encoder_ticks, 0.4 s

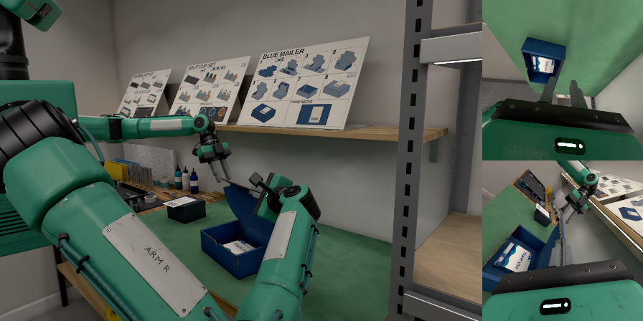R joints 29 42 -33 107 120 -49 57, 564 -99 226, 15 99 -9, 52 0 85, 2. L joints 81 49 -82 98 103 -67 -41, 618 161 208, 5 -52 -85, 100 6 2, 30. Torso joints 659. Base. Camera 73 -781 473, 54 82 -19, 83 -56 -3
2381,2523,1671,3261,3412,1495,2699,2,2970,2600,1117,3167,3222,1289,1580,30,659,0,0,2048

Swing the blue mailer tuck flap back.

2254,2400,1807,3219,3390,1407,2053,0,2964,2589,1124,3147,3237,1283,1518,30,658,0,0,2048
